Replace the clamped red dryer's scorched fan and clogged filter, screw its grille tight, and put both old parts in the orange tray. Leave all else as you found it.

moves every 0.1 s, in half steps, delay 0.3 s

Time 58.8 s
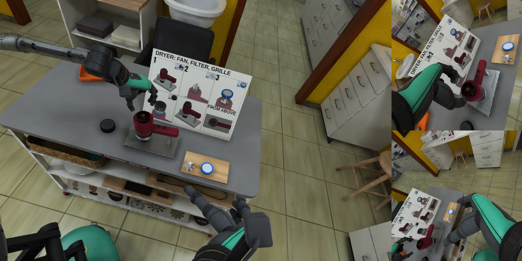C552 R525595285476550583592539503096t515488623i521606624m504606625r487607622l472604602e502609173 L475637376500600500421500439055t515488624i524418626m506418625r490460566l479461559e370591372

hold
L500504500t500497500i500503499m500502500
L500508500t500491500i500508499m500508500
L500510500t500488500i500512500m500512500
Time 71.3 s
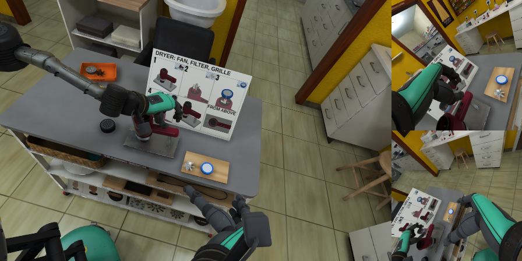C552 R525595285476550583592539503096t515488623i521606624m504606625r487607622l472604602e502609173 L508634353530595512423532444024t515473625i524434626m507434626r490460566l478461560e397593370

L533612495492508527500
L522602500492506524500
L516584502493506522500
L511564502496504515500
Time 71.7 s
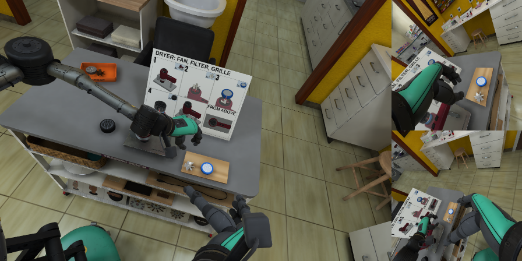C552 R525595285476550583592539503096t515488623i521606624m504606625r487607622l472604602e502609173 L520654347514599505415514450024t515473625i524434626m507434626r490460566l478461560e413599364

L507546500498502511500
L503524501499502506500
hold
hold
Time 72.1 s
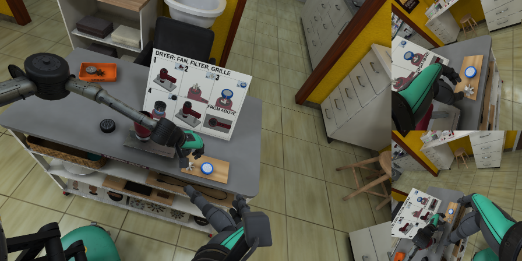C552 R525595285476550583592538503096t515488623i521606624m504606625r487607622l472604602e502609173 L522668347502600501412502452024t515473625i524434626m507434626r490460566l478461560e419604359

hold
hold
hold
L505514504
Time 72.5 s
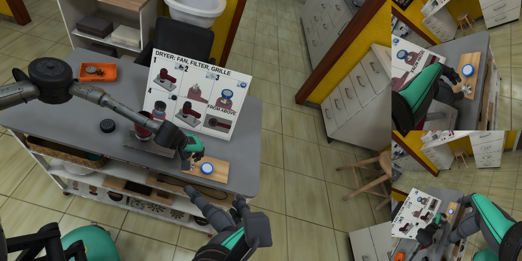C552 R525595285476550583592539503096t515488623i521606624m504606625r487607622l472604602e502609173 L522670347500600500412500453024t515473625i524434626m507434626r490460566l478461560e420604359

L507530507e509508492
L504538507e509510492
L502534503
L500528500
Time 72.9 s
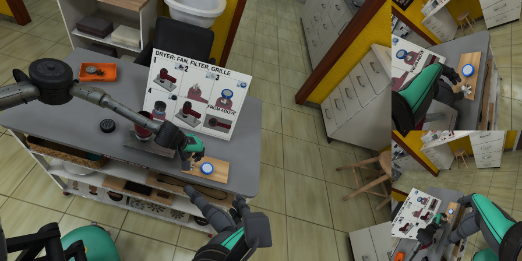C552 R525595285476550583592539503096t515488623i521606624m504606625r487607622l472604602e502609173 L523673347500600500412500453024t515473625i524434626m507434626r490460566l478461560e420605358

L500518500
L500510500
hold
hold
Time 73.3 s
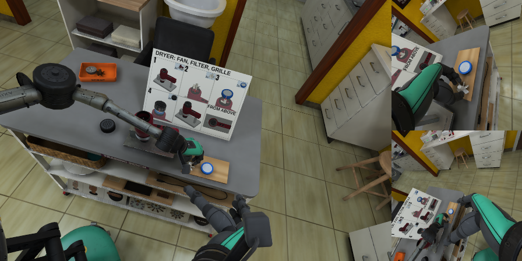C552 R525595285476550583592539503096t515488623i521606624m504606625r487607622l472604602e502609173 L523679348500600500412500453024t515473625i524434626m507434626r490460566l478461560e421608357

hold
Lt500493500i500506500m500506500
hold
Lt500493499i500507499m500506499
Lt500494499i500507499m500506499
Lt500495500m500506500
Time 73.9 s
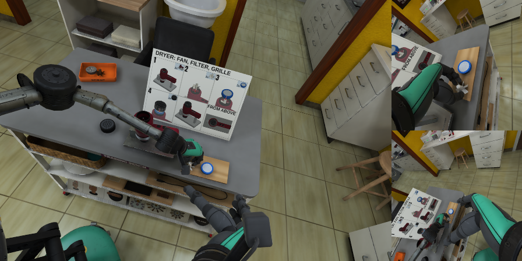C552 R525595285476550583592539503096t515488623i521606624m504606625r487607622l472604602e502609173 L523679348500600500412500453015t515468625i524438626m507438626r490460566l478461560e421608357

Li500504500
Lt500501500m499499500
Lt500495498i499501500m499502498r500500499l500500499
Lt501491497i499502499m499504498r500500497l501500497
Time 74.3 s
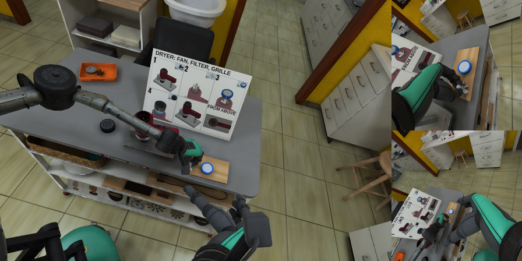C552 R525595285476550583592539503096t515488623i521606624m504606625r487607622l472604602e502609173 L523679348500600500412500453006t515464625i524444625m507443626r490460566l478461560e421608357

Lt500494498i499500499m500503499
Li499502499m500504499r500500497l501500497
Lr500500497
Ll500499498
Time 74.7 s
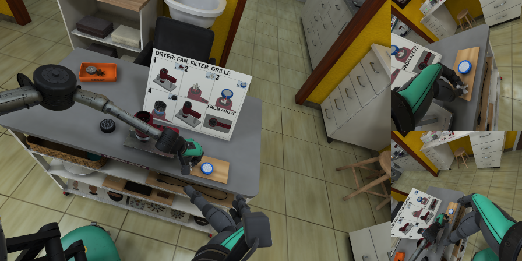C552 R525595285476550583592539503096t515488623i521606624m504606625r487607622l472604602e502609173 L523679348500600500412500453004t515463624i524444625m506443625r490460564l479461558e421608357

hold
Lm500503499r500499499l500499499
L500490500
L500474500
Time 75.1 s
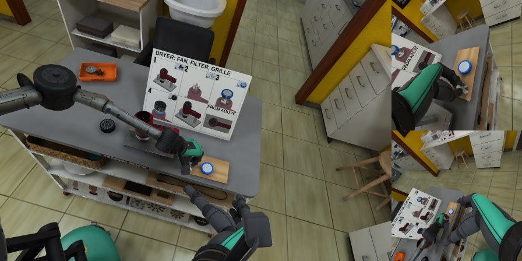C552 R525595285476550583592539503096t515488623i521606624m504606625r487607622l472604602e502609173 L523679348500600500412500453005t515464624i523444625m506443626r490460561l479460555e421608357

L497452502
L489432505501498497500
L477416513503498491500e461462531
L458406520508496483500e437460542
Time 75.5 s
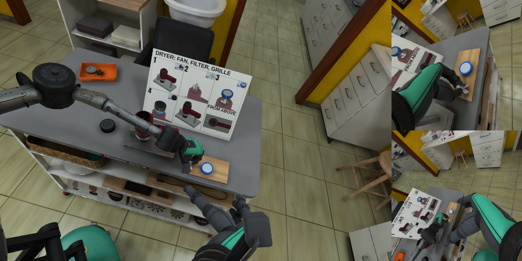C552 R525595285476550583592539503096t515488623i521606624m504606625r487607622l472604602e502609173 L523672348501600500412501453005t515464624i523444625m506443626r490459560l479460555e421606358

L446398526509496477500t500494498m500504498r499499499l500500499e422462545
L441396530510496475500t500493498i500503499l500499499e412468541
L438396534511494473500r500499498l500499498e408470535
L432400535512494475500
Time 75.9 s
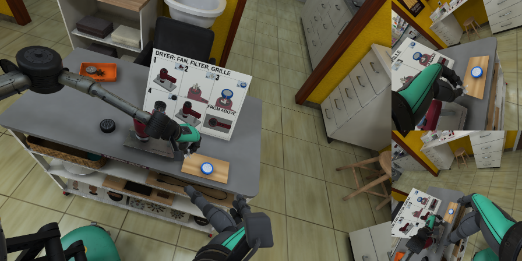C552 R525595285476550583592539503096t515488623i521606624m504606625r487607622l472604602e502609173 L515652353514599506414516451005t515463624i523444625m506443626r490459560l479460554e408598366

L424420541504494488500r500499498
L413452553493492512500
L409478558486490526500
L412494556485492529500
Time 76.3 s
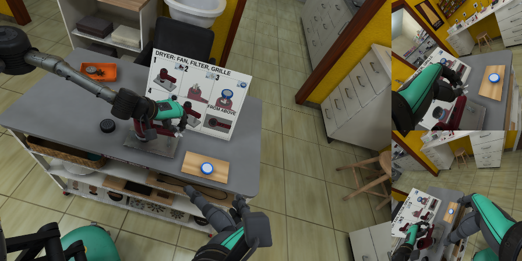C552 R525595285476550583592539503096t515488623i521606624m504606625r487607622l472604602e502609173 L502634360527595513420530449004t515463624i524444625m506443626r490458558l478459553e388593372

L422502549486492526500
L432506542488494525500
L448512534489496519500e474492498
L468526521493496512500
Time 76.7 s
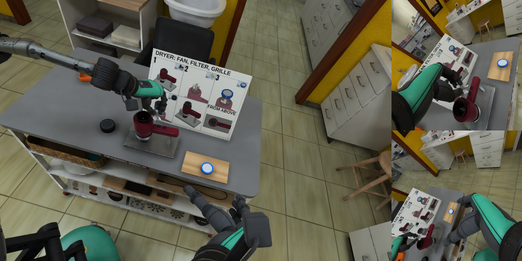C552 R525595285476550583592539503096t515488623i521606624m504606625r487607622l472604602e502609173 L481632372508600504420508441004t515463624i524444625m506443626r490457557l478459552e375591372

L485534510
L495532503499500503500
L498522501
hold
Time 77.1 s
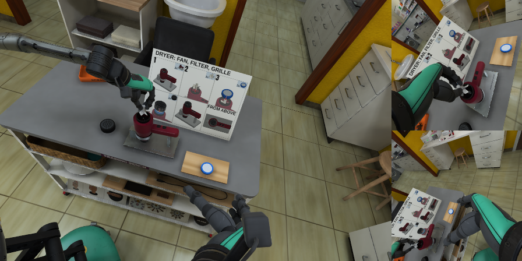C552 R525595285476550583592539503096t515488623i521606624m504606625r487607622l472604602e502609173 L475638376501600500421500439004t515463624i524444625m506443626r490457557l478459552e370591372

hold
hold
hold
L502500499
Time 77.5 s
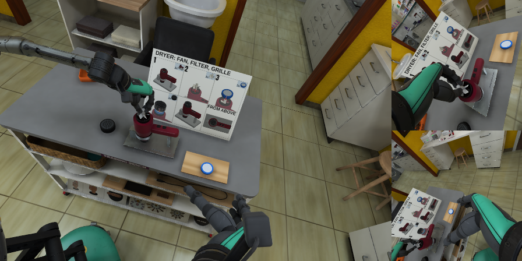C552 R525595285476550583592538503096t515488623i521606624m504606625r487607622l472604602e502609173 L475640376500600499420500439004t515463624i524444625m506443626r490457557l478459552e370591372

hold
L499502498
L499504498
L500508500
L500510500
L500512500
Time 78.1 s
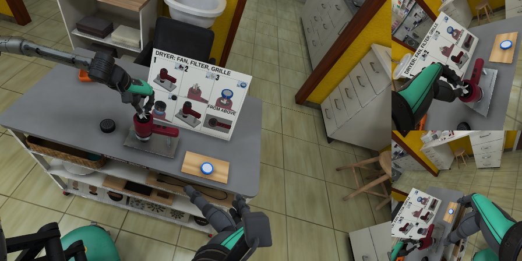C552 R525595285476550583592539503096t515488623i521606624m504606625r487607622l472604602e502609173 L475640375500600500420500439004t515463624i524444625m506443626r490457557l478459552e370592372

L500514500
L500516500
L499516498
L499516498
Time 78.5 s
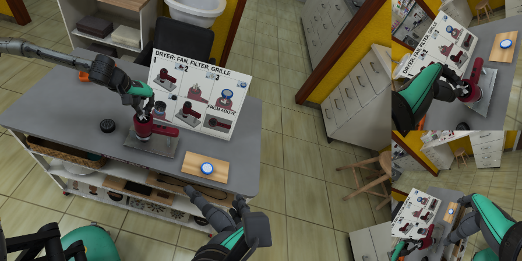C552 R525595285476550583592539503096t515488623i521606624m504606625r487607622l472604602e502609173 L475642376500600500420500440004t515463624i524444625m506443626r490457557l478459552e370592372

L500516500t499493498
L500512500
L500508500
hold
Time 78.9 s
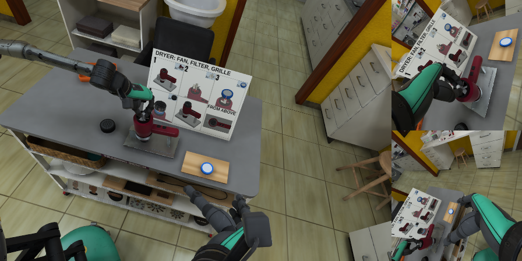C552 R525595285476550583592539503096t515488623i521606624m504606625r487607622l472604602e502609173 L475646375500600500420500439004t515463624i524444625m506443626r490457557l478459552e370593372

L500502500
hold
hold
Lt500497499i500501500m500502499
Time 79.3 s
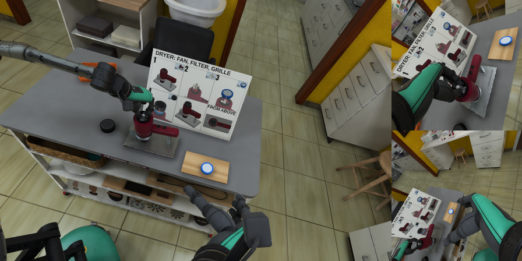C552 R525595285476550583592538503096t515488623i521606624m504606625r487607622l472604602e502609173 L475647375500600500420500439004t514463624i524445625m506443625r490457557l478459552e370594372

Lt501500500i500499500m500501500
Lt500501500m500499500
Lt500501500i500498500m500498500
Lt500502500i500497500m500497500
Lt500502500i500497500m500496501
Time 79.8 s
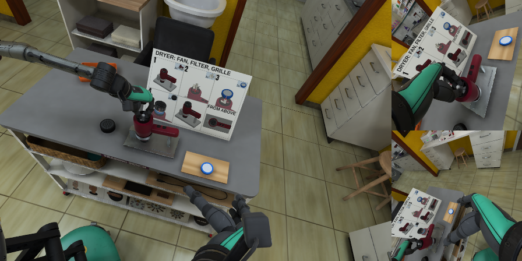C552 R525595285476550583592538503096t515488623i521606624m504606625r487607622l472604602e502609173 L475647375500600500420500439006t515465625i524445625m506443625r490457557l478459552e370594372

Lt500504500i500496500m500493501
Lt500503500m500492501
Lm500492501
Lt500504500m500492502
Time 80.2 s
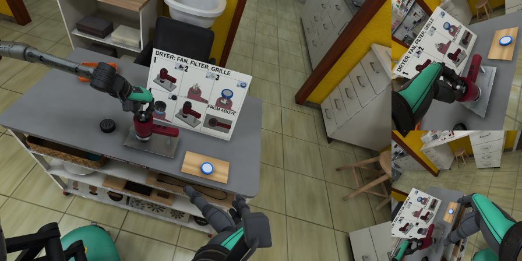C552 R525595284476550583592538503096t515488623i521606624m504606625r487607622l472604602e502609173 L475647375500600500420500439009t514467624i524441625m506443624r490457557l478459552e370594372

Li501497501m500492503
Lt500505500m501492503
Lt499506501m501491504
hold
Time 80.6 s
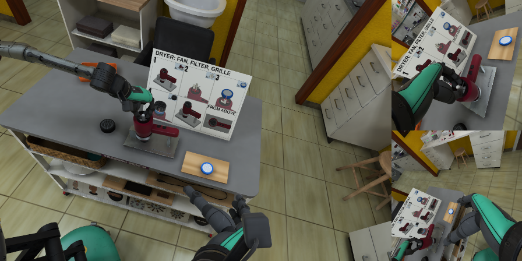C552 R525595284476550583592538503096t515488623i521606624m504606625r487607622l472604602e502609173 L475647375500600500420500439011t515467623i524440625m506440624r490457557l478459552e370594372

L501496502t499507502m500490504
L501486502i500497501
L501474502t499507502i500496501m500490503
L501460502i500499500
L500454500t501499500i500501500m500501500r500500502l500500502
L500456500t501496499m500506498r500500503
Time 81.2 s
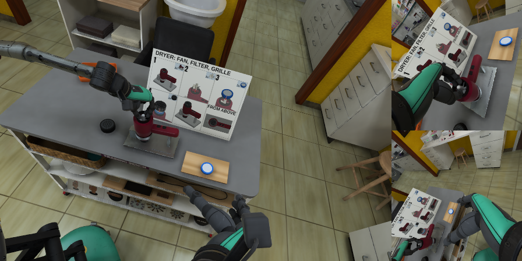C552 R525595285476550583592539503096t515488623i521606624m504606625r487607622l472604602e502609173 L475645375500600500420500439022t514472625i524437626m507432627r490457557l478459552e370593372

L500468500t501496499m500507498r500502506l501503503
L500484500i499500500l501502503
Li500499500r500500502l500501504
Lr500500502
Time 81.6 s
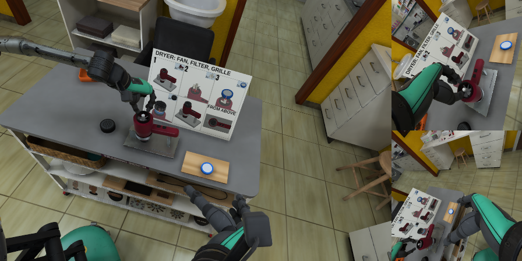C552 R525595285476550583592538503096t515488623i521606624m504606625r487607622l472604602e502609173 L475636376500600500420500439018t514470624i524438626m507435626r490458561l478460555e370591372

Lr500500502l500500502
L508500494502500499500t500505500i500494500m500494500
L523498487504502495500t500511500i500489500m500489500r500501501l501500501
L542498480505506489500t501516500i500484500m500484500e526496502
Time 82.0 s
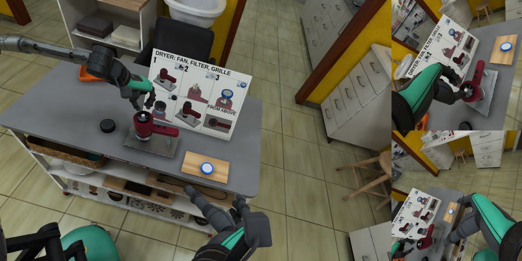C552 R525595285476550583592539503096t515488623i521606624m504606625r487607622l472604602e502609173 L475636376500600499420500439017t514469624i524437626m507437626r490459564l478461558e370591372

L559498473507508486500t501517500i500484500m500484500e537496502
L577498464509508482500e553500501
L593498455512510478500t500506500e568504498
L603502449514512474500e573510495
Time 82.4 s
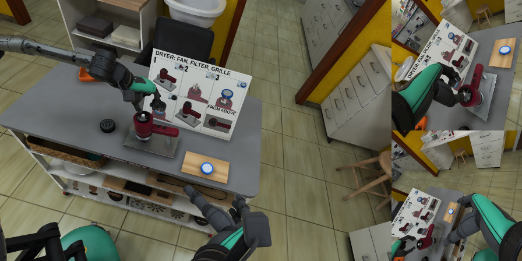C552 R525595285476550583592539503096t515488623i521606624m504606625r487607622l472604602e502609173 L483635372506600503419507442049t515485624i524421626m507421626r490460566l479461560e376591372

L609502447515514471500
L607518448511514481500
L599546454504512495500
L592570461497510509500e599522465
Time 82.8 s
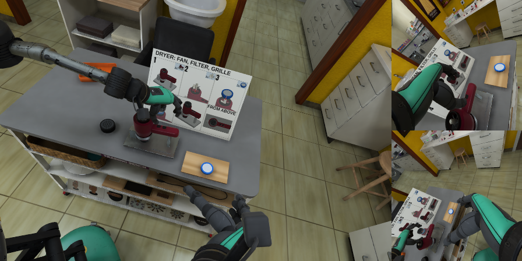C552 R525595285476550583592538503096t515488623i521606624m504606625r487607622l472604602e502609173 L505635362524596511417526451060t515491624i524416626m507416626r490460566l479461560e391592371

L582588468493510519500e597522458
L574594470493508522500e591526449
L568592472493508522500e586530441
L560582475492506520500
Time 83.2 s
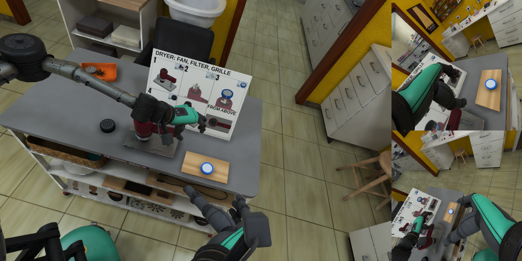C552 R525595285476550583592538503096t515488623i521606624m504606625r487607622l472604602e502609173 L523646354522597509413524457060t515491624i524416626m507416626r490460566l479461560e412597364

L551570479494504516500
L539554483496504512500
L529540490497504509500
L518526495
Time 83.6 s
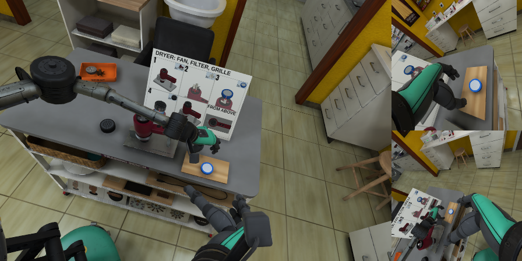C552 R525595285476550583592539503096t515488623i521606624m504606625r487607622l472604602e502609173 L537666348505600502408505461060t515491624i524416626m507416626r490460566l479461560e429604351

L508512497498500501500
hold
hold
hold
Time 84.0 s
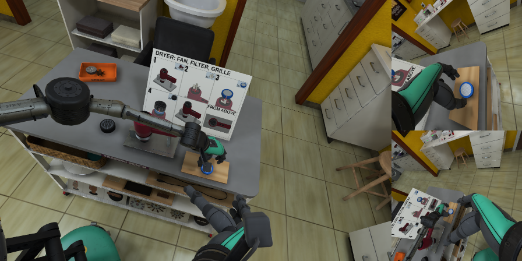C552 R525595285476550583592539503096t515488623i521606624m504606625r487607622l472604602e502609173 L541673346500600500407500463060t515491624i524416626m507416626r490460566l479461560e435607343

hold
L500516500
L499532498
L497540499
L498536501
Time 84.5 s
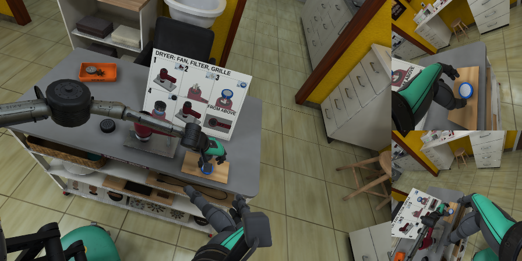C552 R525595285476550583592539503096t515488623i521606624m504606625r487607622l472604602e502609173 L541673346500600500407500463060t515491624i524416626m507416626r490460566l479461560e435608343

L500528500
L501520497
L500510500
hold
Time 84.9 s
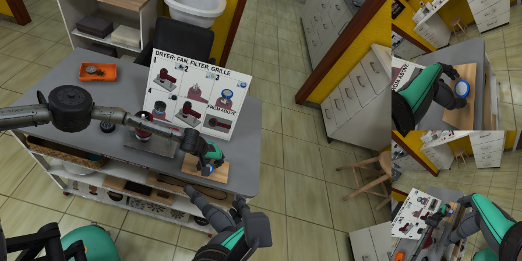C552 R525595285476550583592539503096t515488623i521606624m504606625r487607622l472604602e502609173 L541681346500600500407500463060t515491624i524416626m507416626r490460566l479461560e436612340

hold
hold
Lt500493500i500505500m500506500
Lt500487500i500511500m500512500
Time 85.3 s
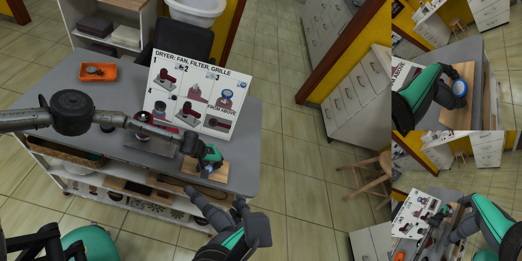C552 R525595285476550583592539503096t515488623i521606624m504606625r487607622l472604602e502609173 L541683346500600500407500463060t515491624i524416626m507416626r490460566l479461560e436612340

Lt500487500i500512500m500512500
Lt500493500i500512500m500509500
Lt500497500i499501500m500502499
Lt501491499i499501499m499502498r500499499l500500498
Lt501486498i499502499m499504498r500500497
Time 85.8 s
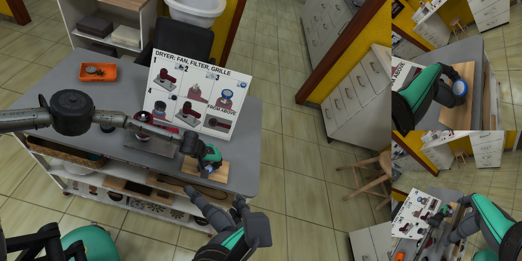C552 R525595285476550583592539503096t515488623i521606624m504606625r487607622l472604602e502609173 L541683346500600500407500463045t515485625i525425626m507424626r490460566l479461560e436612340

Li499504499l501500497
L500490500t501487498i499507499m500508499r500500497
L500474500m500508498r500500497l501499497
L494452502502500499500r500500497e489470527
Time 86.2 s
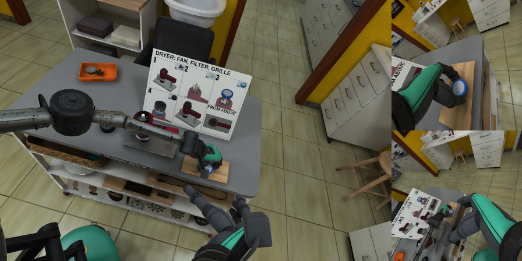C552 R525595285476550583592539503096t515488623i521606624m504606625r487607622l472604602e502609173 L541683346500600500407500463045t515483625i524424626m506423626r490460563l479461557e436612340

L483434507502500496500t500487498r500500497l500500498e473458547
L466420513505496489500r500499497l500500498
L446408524505494482500
L432402528507494478500
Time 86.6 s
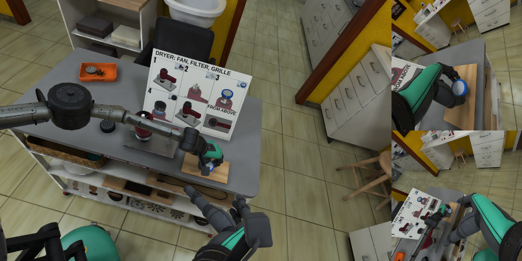C552 R525595285476550583592539503096t515488623i521606624m504606625r487607622l472604602e502609173 L540674347502600501407502463044t515484625i523425626m506424625r490460560l479460554e433607345

L428398529509492477500r499499498l500499498
L427398527508492476500e404464558
L426398530508492476500e407466547
L418414535505492482500t500487498i500506499r500498499l500499499e401472539
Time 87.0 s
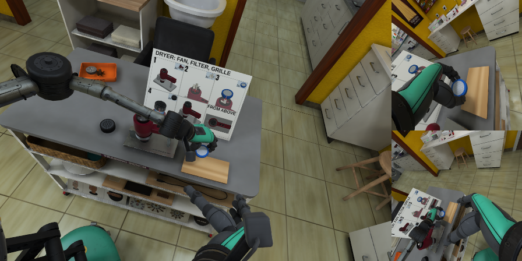C552 R525595285476550583592539503096t515488623i521606624m504606625r487607622l472604602e502609173 L528653352517598507411518459044t515484625i523425626m506424625r490459557l479460552e416599362

L403438542503490493500
L393464549499488503500
L390486551498486508500
L393498549495486511500
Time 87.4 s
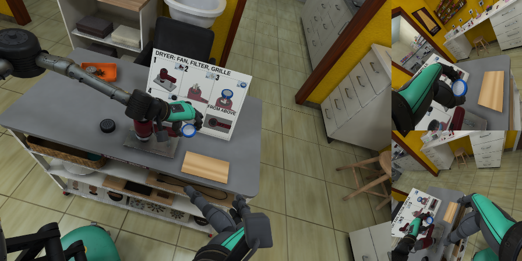C552 R525595285476550583592539503096t515488623i521606624m504606625r487607622l472604602e502609173 L508634361529595514417532453044t515484625i524425626m506424625r490457556l478458551e395593370

L403502545496488512500
L414504540496490512500
L422506535497490509500
L441514527497492507500
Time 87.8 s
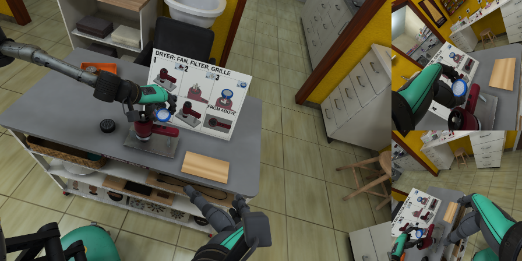C552 R525595285476550583592539503096t515488623i521606624m504606625r487607622l472604602e502609173 L488634370523596514420526446044t515484625i524425625m506424625r490457556l478458551e375592372

L465530516499496506500
L484538508
L497534502
L500522500
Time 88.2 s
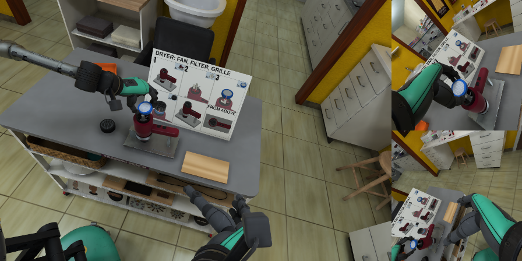C552 R525595285476550583592538503096t515488623i521606624m504606625r487607622l472604602e502609173 L475637375517598513422522441044t515484625i524425625m506424625r490457556l478458551e364593371

hold
hold
hold
hold
